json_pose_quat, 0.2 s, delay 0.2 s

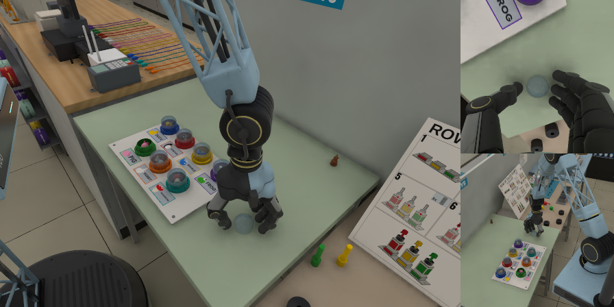R 587 -247 29, 3 -1 -100, 97 -24 3, 55, tips 0 -41 176, 30 37 178, 0 38 178, -30 37 178. Base. Camera 381 -567 548, 35 67 -65, 90 -44 2
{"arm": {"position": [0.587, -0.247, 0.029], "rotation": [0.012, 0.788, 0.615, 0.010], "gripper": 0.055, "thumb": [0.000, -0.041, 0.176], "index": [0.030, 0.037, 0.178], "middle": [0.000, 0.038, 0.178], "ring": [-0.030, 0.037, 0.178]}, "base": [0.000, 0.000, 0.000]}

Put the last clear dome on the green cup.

{"arm": {"position": [0.587, -0.247, 0.024], "rotation": [0.014, 0.788, 0.615, 0.010], "gripper": 0.030, "thumb": [0.000, -0.029, 0.174], "index": [0.030, 0.027, 0.177], "middle": [0.000, 0.028, 0.177], "ring": [-0.030, 0.027, 0.177]}}
